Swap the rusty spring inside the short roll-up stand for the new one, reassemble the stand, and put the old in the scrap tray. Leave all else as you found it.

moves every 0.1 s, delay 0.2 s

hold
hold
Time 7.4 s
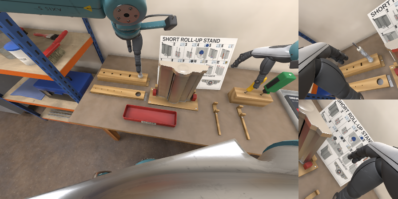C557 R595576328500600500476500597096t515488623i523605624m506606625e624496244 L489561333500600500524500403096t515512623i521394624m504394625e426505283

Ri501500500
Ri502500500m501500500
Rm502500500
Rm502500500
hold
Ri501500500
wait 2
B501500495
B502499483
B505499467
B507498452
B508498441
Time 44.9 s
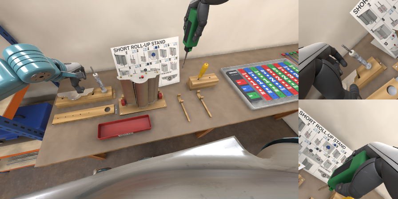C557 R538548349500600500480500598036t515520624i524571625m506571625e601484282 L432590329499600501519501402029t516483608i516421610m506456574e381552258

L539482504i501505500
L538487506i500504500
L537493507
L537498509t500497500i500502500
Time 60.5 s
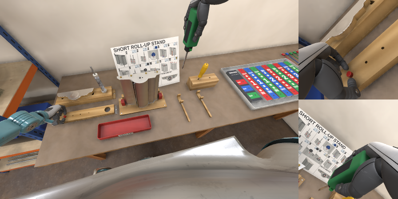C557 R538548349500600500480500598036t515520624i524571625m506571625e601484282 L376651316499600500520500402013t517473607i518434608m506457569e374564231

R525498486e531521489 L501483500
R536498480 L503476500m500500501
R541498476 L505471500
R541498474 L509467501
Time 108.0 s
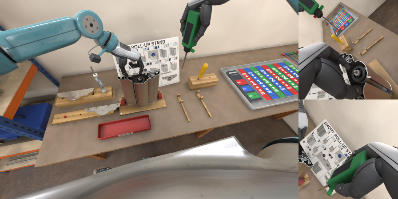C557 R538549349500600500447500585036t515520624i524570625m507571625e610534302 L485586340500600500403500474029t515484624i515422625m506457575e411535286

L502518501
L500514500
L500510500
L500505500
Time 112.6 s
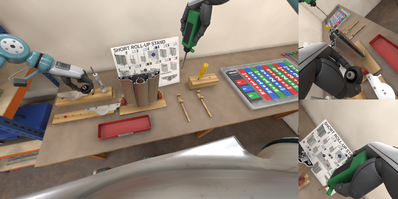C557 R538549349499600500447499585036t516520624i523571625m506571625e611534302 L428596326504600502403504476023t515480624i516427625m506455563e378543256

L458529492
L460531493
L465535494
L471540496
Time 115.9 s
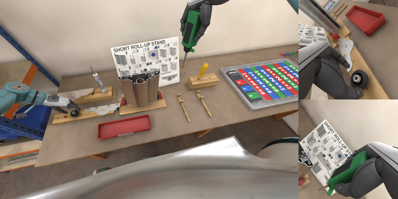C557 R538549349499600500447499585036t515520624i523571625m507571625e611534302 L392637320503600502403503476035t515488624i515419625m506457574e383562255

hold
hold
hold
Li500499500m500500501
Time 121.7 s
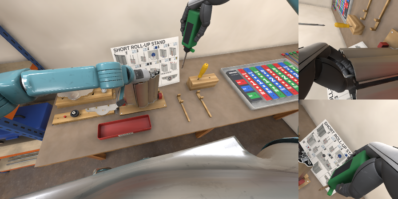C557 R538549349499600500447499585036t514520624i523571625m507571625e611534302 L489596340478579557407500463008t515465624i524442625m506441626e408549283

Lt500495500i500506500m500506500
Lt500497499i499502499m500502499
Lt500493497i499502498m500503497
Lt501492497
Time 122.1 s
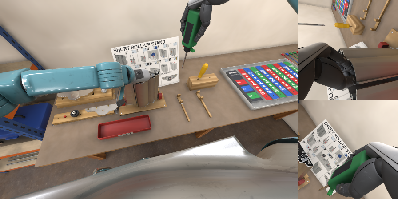C557 R538549349499600500447499585036t514520624i523571625m507571625e611534302 L489596340478579557407500463001t515463625i524447626m506446627e408549283

L501500500t501491497i499503499m500505498
L502499500i499504499
L502498501
L502496501
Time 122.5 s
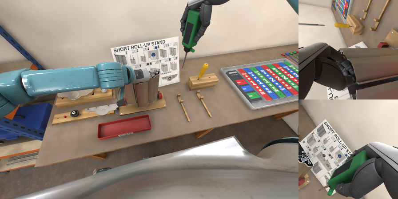C557 R538549349499600500447499585036t514520624i523571625m507571625e611534302 L489596340478579557407500463000t516461624i524446625m507445626e408549283

L502494501
L502489501
L501482501
L501473500
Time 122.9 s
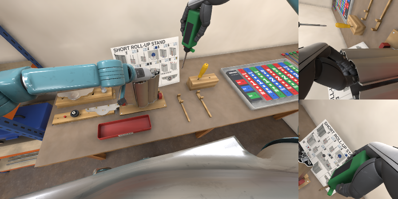C557 R538549349499600500447499585036t514520624i523571625m507571625e611534302 L490594340478579557407500463000t516461624i524446625m507445626e409549284

L501466499e498476502
L500458499
L500452500
L500448500
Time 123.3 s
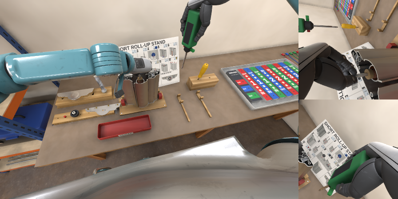C557 R538549349499600500447499585036t514520624i523571625m507571625e611534302 L490582340478579557407500463000t516461624i524446625m507445626e409542284

L500447500
L500447500
L500447500e504468497
L500451500e506469496
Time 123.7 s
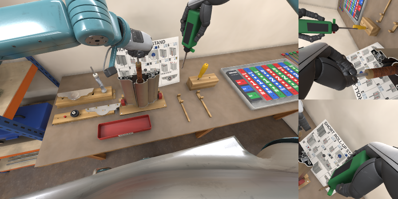C557 R538549349499600500447499585036t514520624i523571625m507571625e611534302 L490560341478579557407500463000t516461624i524446625m507445626e409529285

Rt503531490 L500458500t499493498m499506497
L500467499
L500477499
L500485500
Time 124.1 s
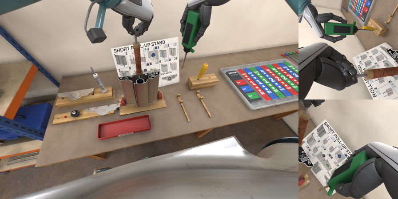C557 R538549349499600500447499585036t514520624i523571625m507571625e611534302 L490541341478579557407500463000t516461624i524447625m506446626e411517283

L500493500i500502500
hold
hold
hold
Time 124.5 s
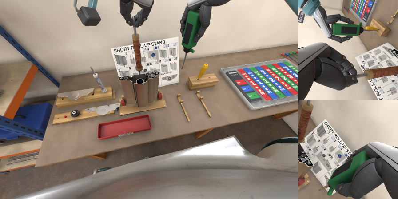C557 R538549349499600500447500585036t514520624i523571625m507571625e611534302 L490535341478579557407500463000t516461624i524447625m506446626e412514283

L497500495501498500500
L493500488501496500500
L489499481500494500500
L485499476500492500500
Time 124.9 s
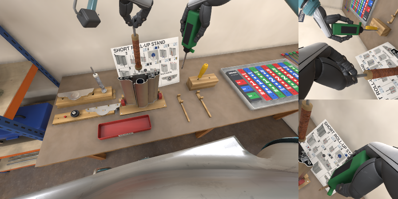C557 R538549349499600500447499585036t514520624i523571625m507571625e611534302 L489535339477579557408501461000t516461624i524448626m506446626e412513282

L481499469500490500500
L478500465500488500500
L478502465499486500500e487487486
L478505468499485500500
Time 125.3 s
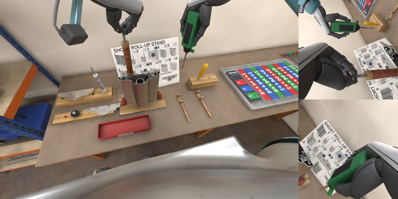C557 R538549349499600500447499585036t514520624i523571625m507571625e611534302 L482535328470578554413501450000t516461624i524448626m506446626e406511279

L478509474499484501500
L479513479500484501500
L480517484500483500500
L480520489500481500500
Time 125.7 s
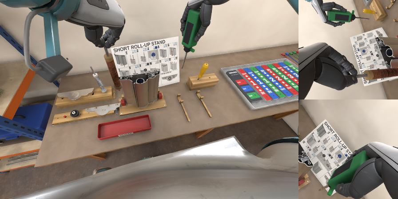C557 R538549349499600500447499585036t514520624i523571625m507571625e611534302 L472538315458579546427501432000t516461624i524448626m506446626e402506274

L480523492499481500500
L480524493499481500500e504497501
L481524493500481500500e506487497
L481523493500481501500e507482496
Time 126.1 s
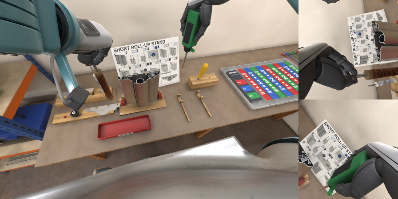C557 R538549349499600500447499585036t514520624i523571625m507571625e611534302 L463547309448579533448501415000t516461624i524448626m506446626e402507274

L480523494500481501500e510483497
L480524495500480500500e510485498
L480524494500481500500e512485498
L480524494500481500500e513488500
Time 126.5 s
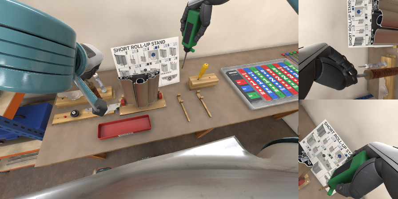C557 R538549349499600500447499585036t514520624i523571625m507571625e610534302 L454558306440578517474501403000t516461624i524448626m506446626e405501273

Rt504531491 L480523494500481500500e513487500
L479524494500481500500e510497504
L479524494500480500500e504507508
L479524494500480500500e500514510
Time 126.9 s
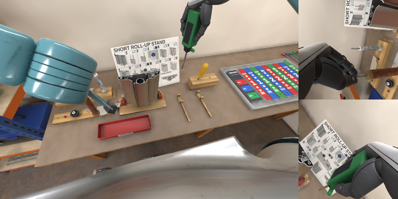C557 R538549349499600500447499585036t515520624i523571625m507571625e611534302 L445568303438578499503501400000t516461624i524448626m506446626e410495272

L479524494500481500500e497516509
L479524494500482500500e495518508
L481525494500482500500e495519508
L483526495500483500500e497519508
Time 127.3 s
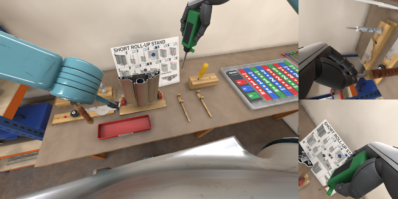C557 R538549349499600500447499585036t515520624i523571625m507571625e611534302 L435579300441579481532501405000t516461624i524448626m506446626e411500276

L486526497500486500500e497518507
L489524497500489499500
L490522497500492498500
L490519498500495497500
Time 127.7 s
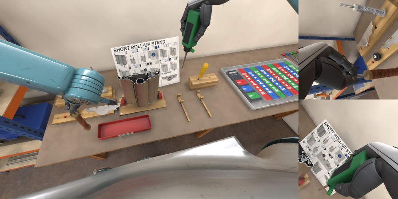C557 R538549349499600500447499585036t515520624i523571625m507571625e611533302 L429590297448579468553501415000t516461624i524448626m506446626e409509279

L488515497501499495500
L483510496502501493500e472507484
L477506495503502491500
L472504493503503489500t498493498
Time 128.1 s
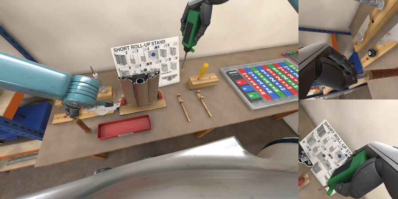C557 R538548349499600500447499585036t515520624i523571625m507571625e610533302 L424598296454582465558498418000t516461624i524448626m506446626e404514279

L468504492503503487500e448510449
L465506491504504485500e443523433
L463510490505505483500e449532421
Re499501501 L463512490505505483500e460536414
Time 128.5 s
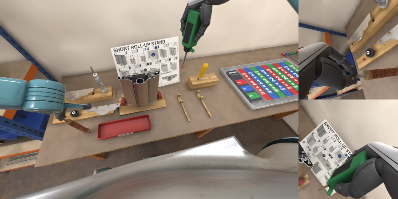C557 R538549349499600500447499585036t515520624i523571625m507571625e610534302 L412600294468590471554492416000t515461624i524448625m506446626e385517263

L463514491505504483500e474537414
L463517491506504482500e488532420
R500499500500501499500e500496500 L463521490506505482500t502493498
L465524490507505483500
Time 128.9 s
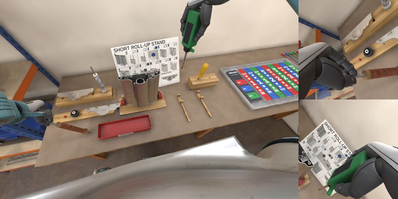C557 R538549349499600500447499585036t515520624i523571625m507571625e610534302 L397605290491597479545486412000t513461624i524448625m506446626e368531228

R500499500500500500500t502531490 L467526492507504483500
L469528492507504483500
L472528494508504485500
L476528495507504488500
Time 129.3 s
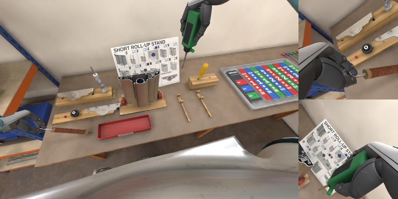C557 R538549349500600500448500585036t515520624i523571625m507571625e611533302 L383616287516598488535483408000t514461624i524448626m506446626e369539204

L480527495506503490500t503492498
L484523497505502492500
L488520497504502494500
L490520497504502495500
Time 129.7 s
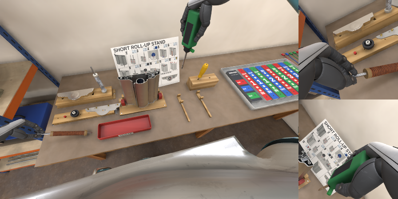C557 R538549349500600500447500585036t515520624i523571625m507571625e611533302 L374628284534594497528486405000t514461625i524448626m506446626e369540202

L490519498503502496500e499507515
L492515499502502497500e500508512
L495512500502501497500e501508508
L497510499502501498500
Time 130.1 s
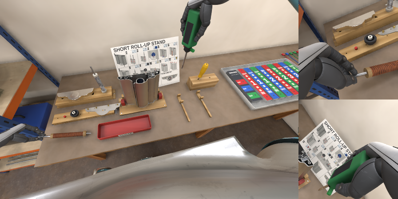C557 R538548348500600500447500585036t515520624i523571625m507571625e611533302 L370635283541591500525489404000t515460625i524448625m506444627e368541208

L497511499502501498500
L497511501502501498500
L496512500502501498500
L496515498502501497500
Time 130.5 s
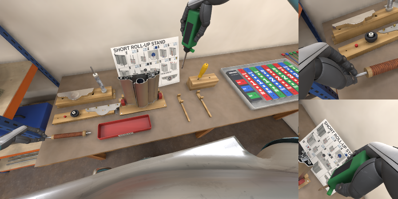C557 R538549349500600500447500585036t515520624i523571625m507571625e611533302 L368640284544590502523491403000t515461625i524448625m506444627e368544212

L496519497502501496500
L496518498502500496500
L497515499501500497500
L499510500501500498500
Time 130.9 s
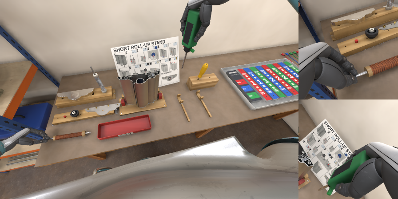C557 R538549349500600500447500585036t515520624i523571625m507571625e611533302 L367647283549587504521493402000t516461625i524449625m506444627e369553213

L500506500
L500503499500500499500t501493498i500499500m500508496
hold
L500502500
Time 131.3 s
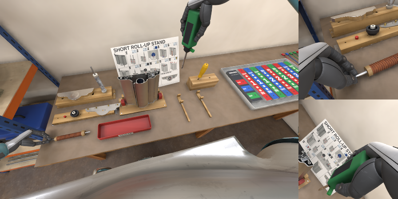C557 R538549349500600500447500585036t515520624i523571625m507571625e610533302 L366650283552585505520494402000t516461625i524449625m506444627e371559214

hold
Lt500494498m499507497
Lt500497499m500503499
L501502499t500501500m500499500
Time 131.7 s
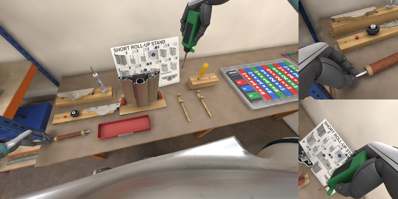C557 R538549349500600500447500585036t515520624i523571625m507571625e610533302 L366651283553585505520493402000t516461625i524448625m507444626e371560214

Lt500501500i500499500m500498500
Lt500501500i500498500m500497500
Lt500502500i500497500m500497501
Lt500504500i500494500m500494501
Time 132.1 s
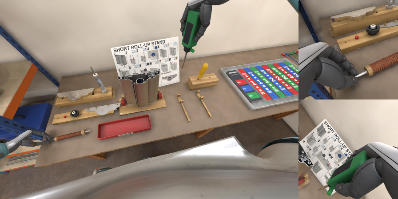C557 R538549349500600500447500585036t515520624i523571625m507571625e610533302 L366651283553585505520493402003t516463625i524447625m507444626e371560214

Lt500507499i500491500m500491500
Lt499505499m500490500
L500501500t499502499m499491500
hold
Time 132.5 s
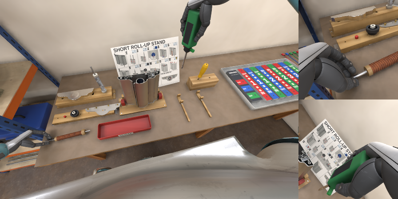C557 R538549349500600500447500585036t515520624i523571625m507571625e610533302 L366651283553585505520493402014t516468625i524440625m507440625e371560214

Rt501531491i499484496 L498496500e500500497
L495491500m500497502e500497493
L496484501500501502500m500502501e498490491
L500478503501502504500i500501500m501501500e496484491
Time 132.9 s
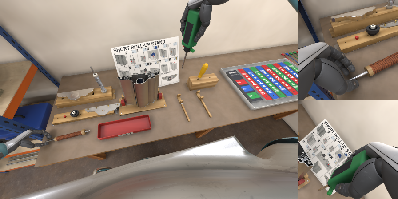C557 R538549349500600500447500585036t514520624i524571625m507571625e611533302 L366650283553585505520493402019t515469624i524437625m506433625e371560213

L508476508501504507500i500499500e496479490
L518478511502506511500t501496499i500502500m500502499e495478493
L525479516502508514500t500499500i500501500m500504500
L528480520502510515500t500498500m500502500
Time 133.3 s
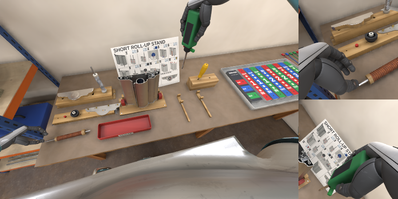C557 R538549349500600500447500585036t514520624i524570625m507571625e611533302 L367641285545589504516496401019t515469624i524437625m507434625e370554210

L528481524502510514500t500496499i500502499m500502499
L526482527502509514500t500501500i500499500m500501500
L525482530501510514500t500502501
Rt503531490 L525481533501510515500
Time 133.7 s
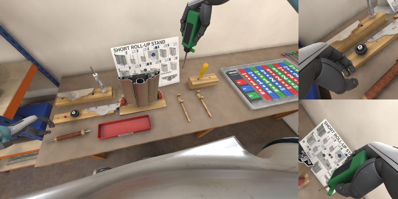C557 R538549349500600500447500585036t514520624i524570625m507571625e611533302 L378633294526597501503501400012t515466623i524439625m506437625e369547210

L524481535502510515500
L524480535502510516500
L525478534502511516500
L527475531504511515500e504507528
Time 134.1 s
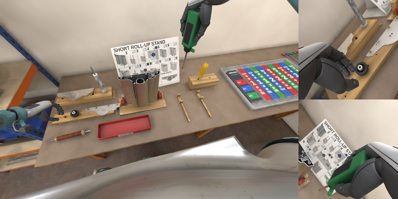C557 R538549349500600500447500585036t514520624i524571625m507571625e611533302 L388625309504600501487502401016t515469625i524438625m506438625e369550217

L528473528505512513500
L529471525506512513500
L529469524506512512500
L529468524507513512500
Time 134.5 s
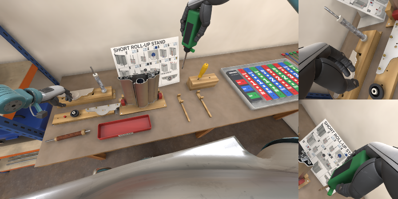C557 R538549349500600500447500585036t514520624i524571625m507571625e611533302 L399614322483598508470503405016t515469625i524438625m506438625e370554229

Rt504531491 L530469524507513512500
L530469524507512512500
L529469523506512513500
L529469523506513513500
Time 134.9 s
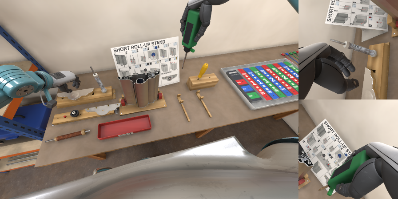C557 R538549349500600500447500585036t514520624i524571625m507571625e611533302 L412600333468592522452505412016t515469625i524438625m506438625e374555240

L527471524506512511500
L524475525506510509500e514491528
L518482527504508507500
L512489530503505505500
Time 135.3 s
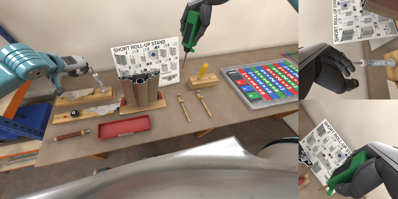C557 R538549349500600500447500585036t515520624i524571625m507571625e611533302 L423587344458583537437502423016t515469625i524438625m506438625e379554253

L507494528
L503498522501501501500
L501500513
L500500505
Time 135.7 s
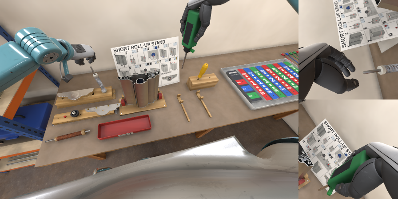C557 R538549349500600500447500585036t515520624i524571625m507571625e611533302 L428582356455579542432500427016t515469625i524438625m506438625e386551264

hold
hold
L500506499
L500513498
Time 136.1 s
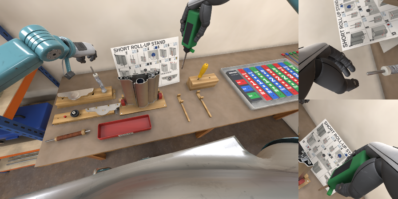C557 R538549349500600500447500585036t515520624i524571625m507571625e611533302 L428582359455579543431500427016t515469625i524438625m506438625e387551266

L500518498
L500520498
L500520499
L500517500
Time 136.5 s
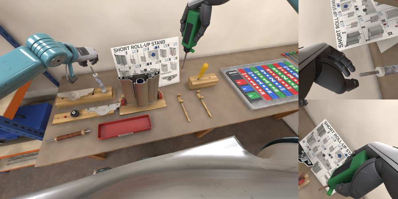C557 R538549349500600500447500585036t515520624i524571625m507571625e611533302 L428588358455579543431501427016t515469625i524438625m506438625e387554265

L500512500
L500508500
L500504500
hold
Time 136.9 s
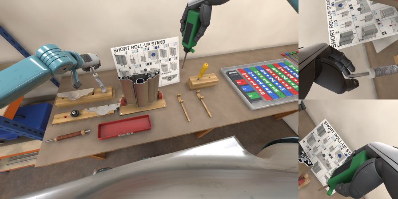C557 R538549349500600500447500585036t515520624i524571625m507571625e611533302 L428595358455578543431500427016t515469625i524438625m506438625e388557264

hold
Lt500496500i500502500m500503500
Rt504531490 Lt500494500i500504500m500505500
Lt500494500i500504500m500505500
Lt500495500i500504500m500505500
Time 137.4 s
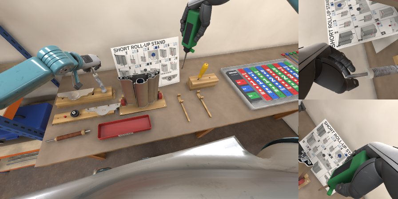C557 R538549349500600500447500585036t515520624i524571625m507571625e611533302 L428595358455579543431501427013t515467625i524438625m506439625e388558264

Lt500495500i500504500m500505500
Lt500495500i500505500m500505500
Lt500497499i500501500m500501500
Lt501493498i499501499m500501499
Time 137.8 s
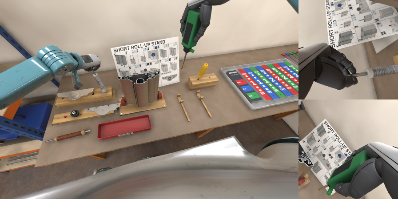C557 R538549349500600500447500585036t516520624i524571626m507571625e611533302 L428595358455579543431501427003t515462625i524443626m507445626e388558264

Lt501491497i499502499m500502498
L500499500t501492497
L500498500i499505498m499504498
L500495500i499506498
